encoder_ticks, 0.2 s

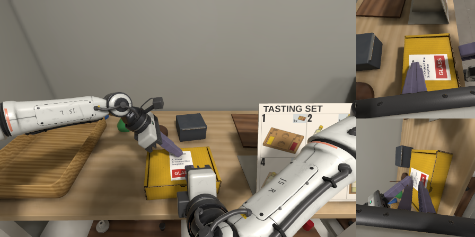R joints 96 15 -115 134 25 -99 30, 452 -27 122, 86 9 -50, -50 -5 -87, 14. L joints 93 30 -103 82 -64 47 -37, 562 7 89, 13 -60 -79, -98 -22 0, 0. Torso joints 393. Base. Camera 159 1 500, 83 1 -56, 1 -100 0
3141,2216,745,3575,2328,920,2394,14,3107,2391,880,2982,1324,2578,1631,0,393,0,0,2048

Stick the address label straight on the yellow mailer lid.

3192,2264,788,3624,2386,923,2368,14,3150,2420,832,3085,1303,2530,1701,4,392,0,0,2048
